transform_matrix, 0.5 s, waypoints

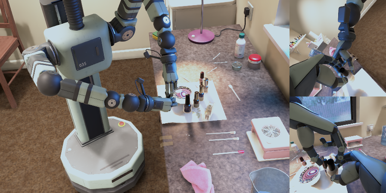R 510 176 117, -47 70 -53, 83 55 -1, 20, tips 4 20 104, 22 52 106, 5 54 107, -9 36 47. L 500 177 158, -1 0 -100, -90 43 1, 30, tips 13 -18 105, 20 -61 106, 5 -61 106, -9 -34 55. Camera 1313 -381 955, -67 37 -64, 53 84 -8
right matrix: -0.286 0.835 -0.470 0.510 0.452 0.550 0.702 0.176 0.845 -0.012 -0.534 0.117; gripper: 0.020; thumb: 0.004 0.020 0.104; index: 0.022 0.052 0.106; middle: 0.005 0.054 0.107; ring: -0.009 0.036 0.047
left matrix: -0.430 -0.903 -0.009 0.500 -0.903 0.430 -0.004 0.177 0.008 0.006 -1.000 0.158; gripper: 0.030; thumb: 0.013 -0.018 0.105; index: 0.020 -0.061 0.106; middle: 0.005 -0.061 0.106; ring: -0.009 -0.034 0.055

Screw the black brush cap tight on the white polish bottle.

right matrix: -0.285 0.835 -0.470 0.510 0.452 0.550 0.703 0.175 0.845 -0.012 -0.534 0.117; gripper: 0.006; thumb: 0.015 0.054 0.092; index: 0.017 0.035 0.099; middle: 0.005 0.037 0.098
left matrix: 0.253 -0.968 0.000 0.501 -0.968 -0.253 -0.004 0.176 0.004 0.001 -1.000 0.159; index: 0.020 -0.060 0.105; middle: 0.006 -0.062 0.106
